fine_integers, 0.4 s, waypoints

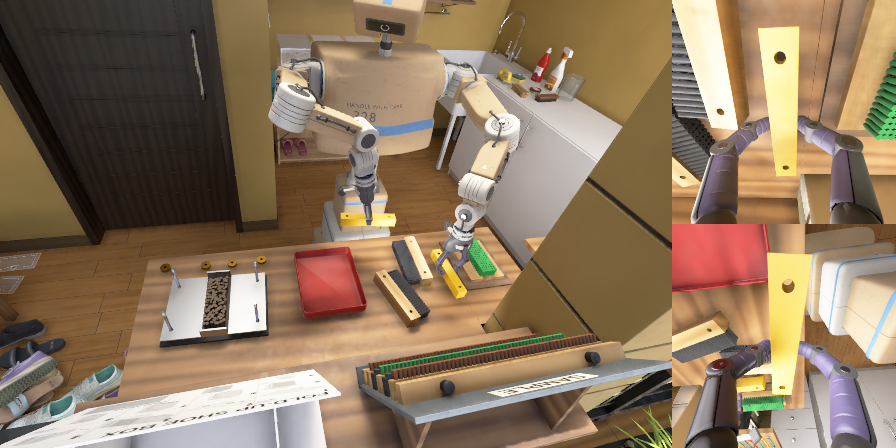R 308 -76 952, 1 20 -98, -99 14 2, 24, tips 0 -20 146, 0 20 146. L 484 162 853, 9 0 -100, -5 100 -1, 24, tips 0 20 146, 0 -20 146. Base. Camera 1096 -415 1689, -71 21 -68, 21 97 8
30790,-7574,95184,-19573,22659,2257,2402,0,-2014,14580,0,2048,14635,48359,16250,85261,-775,30481,-102,2413,0,2048,14561,0,-2026,14599,0,0,0

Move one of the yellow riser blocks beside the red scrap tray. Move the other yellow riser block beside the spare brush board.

28869,-7237,87277,-21187,21302,2428,939,0,-437,13990,0,-362,13714,48385,16486,83611,-772,30466,-93,939,0,461,13961,0,220,13707,-1,6,1
